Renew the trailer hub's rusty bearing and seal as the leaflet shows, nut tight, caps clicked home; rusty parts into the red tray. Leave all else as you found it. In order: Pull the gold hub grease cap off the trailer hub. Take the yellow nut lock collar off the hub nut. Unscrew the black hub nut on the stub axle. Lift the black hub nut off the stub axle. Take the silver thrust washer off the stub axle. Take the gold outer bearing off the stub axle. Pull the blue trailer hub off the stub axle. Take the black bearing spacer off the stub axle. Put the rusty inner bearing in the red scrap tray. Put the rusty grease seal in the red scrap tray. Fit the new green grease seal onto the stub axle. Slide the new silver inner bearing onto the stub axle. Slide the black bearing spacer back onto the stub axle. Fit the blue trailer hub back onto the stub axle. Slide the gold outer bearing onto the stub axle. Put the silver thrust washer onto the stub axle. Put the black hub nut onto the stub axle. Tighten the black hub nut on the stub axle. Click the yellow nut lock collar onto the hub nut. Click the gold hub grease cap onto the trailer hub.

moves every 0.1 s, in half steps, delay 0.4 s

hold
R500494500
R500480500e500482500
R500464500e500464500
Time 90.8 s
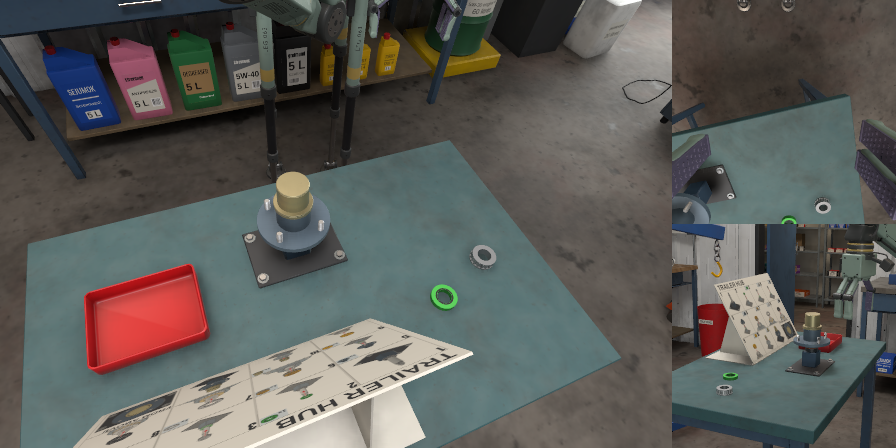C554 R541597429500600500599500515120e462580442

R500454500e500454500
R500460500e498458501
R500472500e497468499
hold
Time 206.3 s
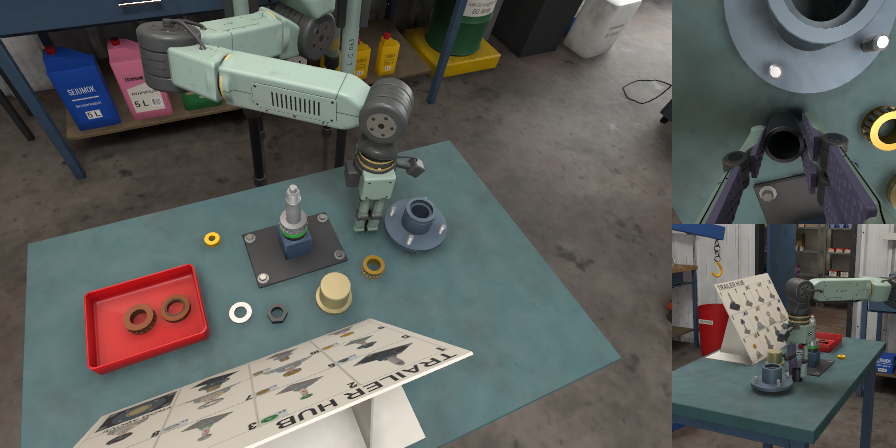C554 R525653366500600500513500401032e441597399

R500482500
R500460500
R497432499
R492412497
R485398492
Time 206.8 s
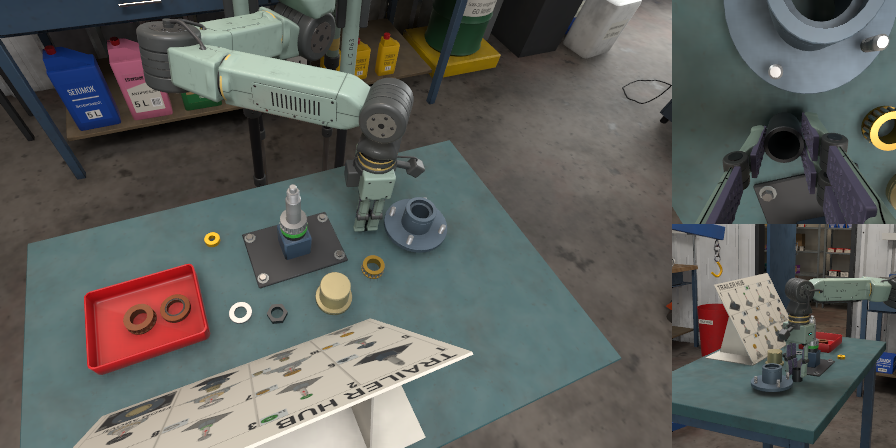C554 R525653366500600500513500401031e441597399

R477396489
R465398483
R455404479
R443416474
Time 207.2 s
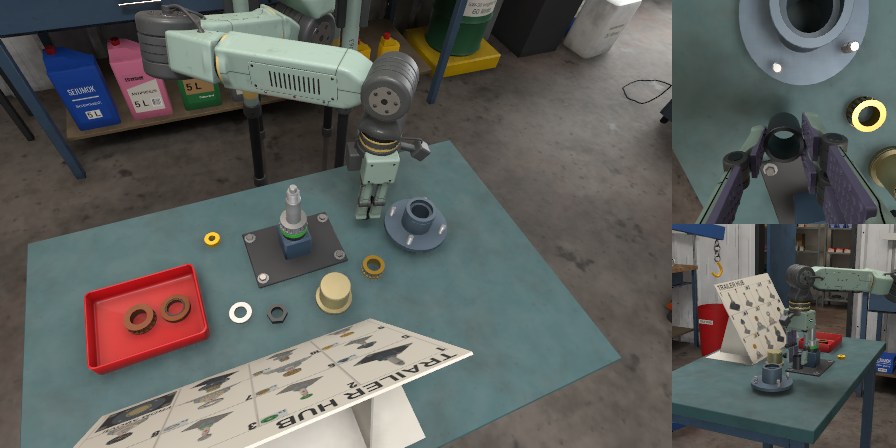C554 R524640366500600500513500401031e442591401

R433424470
R421438464
R415452461
R424478465
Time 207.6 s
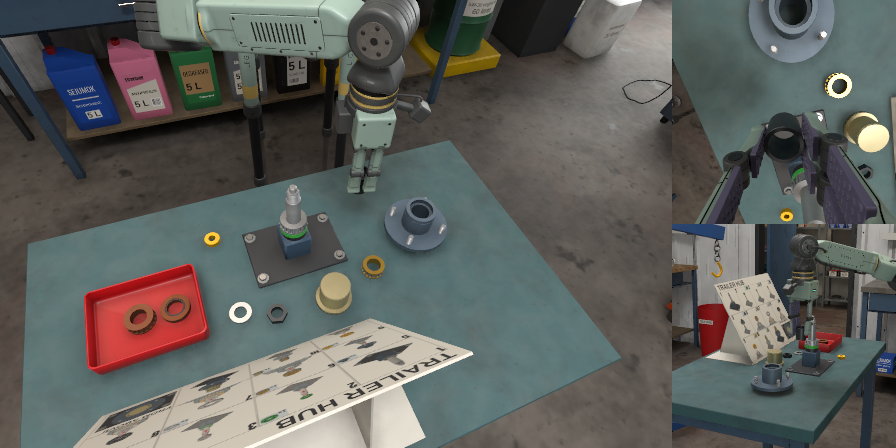C554 R518619362500600500513500401031e442583405

R435498471
R460512481
R480516490
R494512496
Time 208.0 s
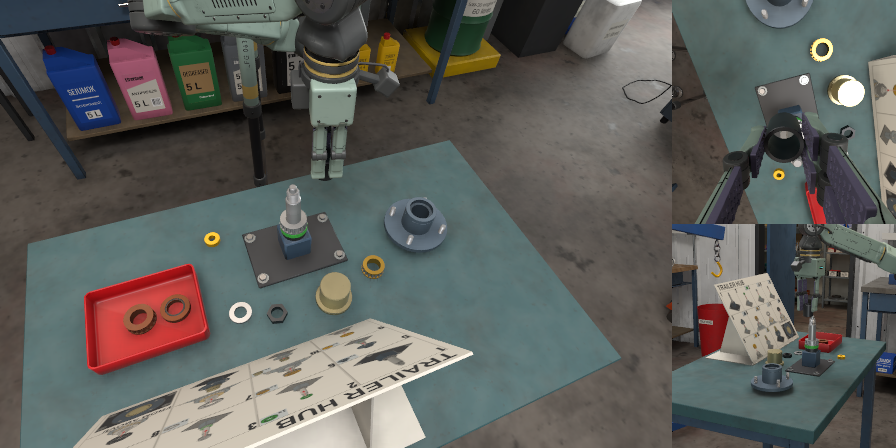C554 R502606355501600500513500401031e439580409

hold
hold
hold
R500502500
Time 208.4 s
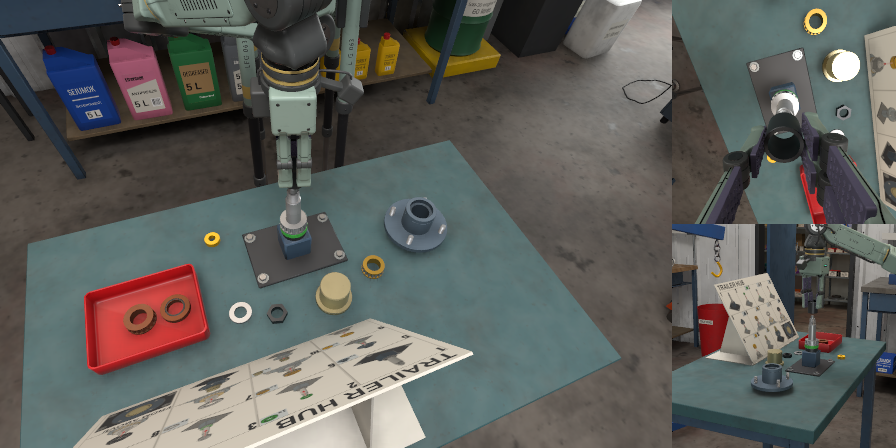C554 R493607351500600500513500401031e436582411

R500506500
R500510500
R500510500
R500510500
R498510501
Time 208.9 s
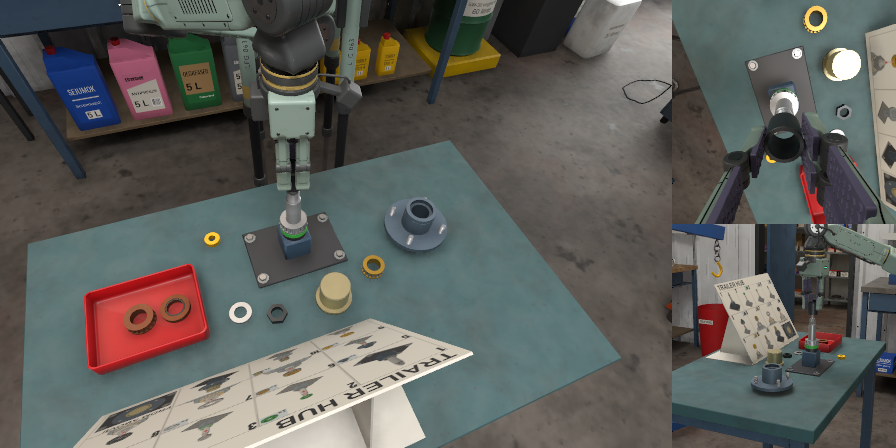C554 R492607351500600500513500401031e435582411

R498510501
R500510500
R502510499
R500510500
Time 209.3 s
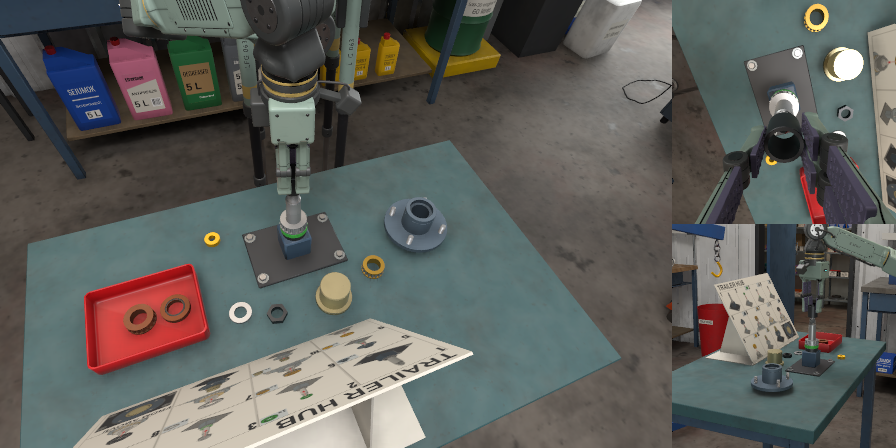C554 R492610351500600500513500401031e435584411

R500510500
R500510500
R500510500
R500510500
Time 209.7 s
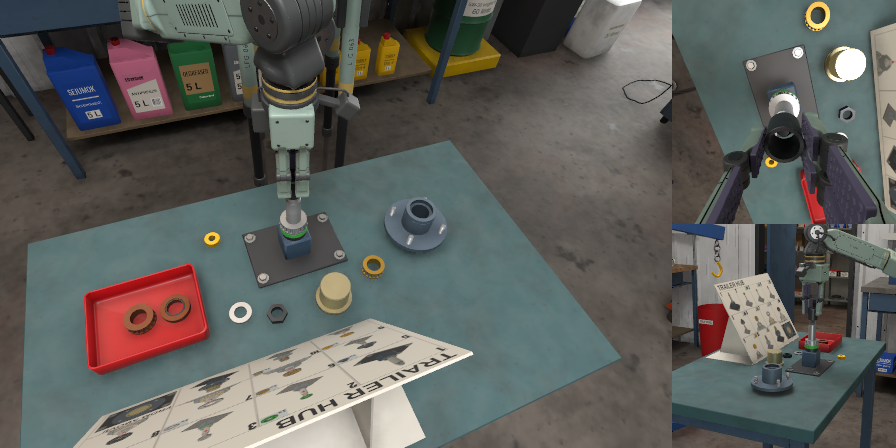C554 R492612351500600500513500401031e434585411

R500510500
R500510500
R500510500
R500512500
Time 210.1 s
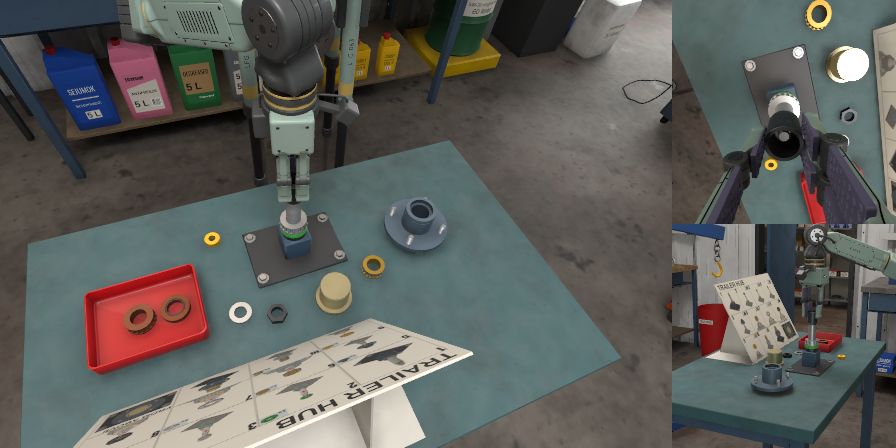C554 R492614351500600500513500401031e433586410

R500508500
hold
hold
hold
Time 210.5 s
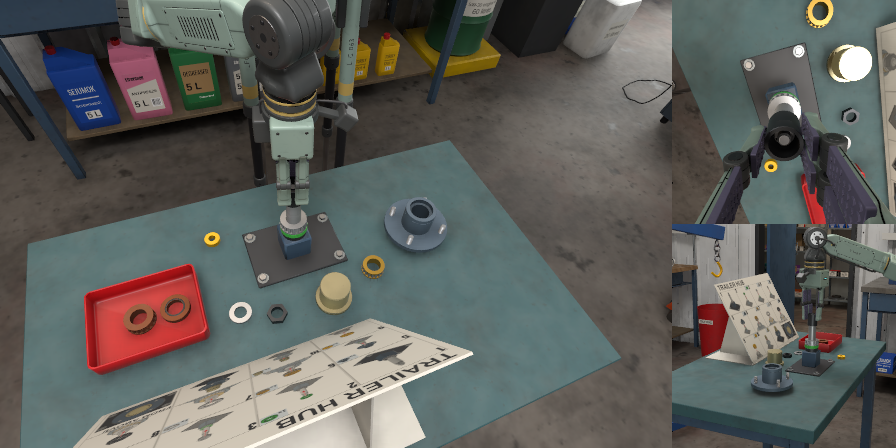C554 R492617351500600500513500401031e433587411

R500516500
R500532500
R500542500
R500540500
R500534500
